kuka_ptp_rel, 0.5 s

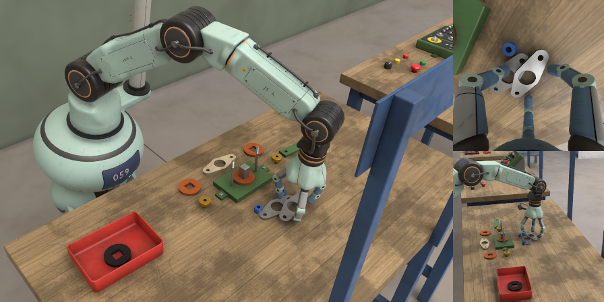R joints -9 41 63 -1 71 5, 578 94 25, -10 0 -99, 99 6 -10, 72, tips 0 -43 147, 38 22 147, -38 22 146. Torso joints 190. Base. Camera 911 -649 791, -47 63 -61, 78 62 5

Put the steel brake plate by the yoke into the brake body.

PTP_REL {A1 0.03, A2 -0.63, A3 2.46, A4 0.00, A5 -1.83, A6 0.00}
GRIP(71.5)
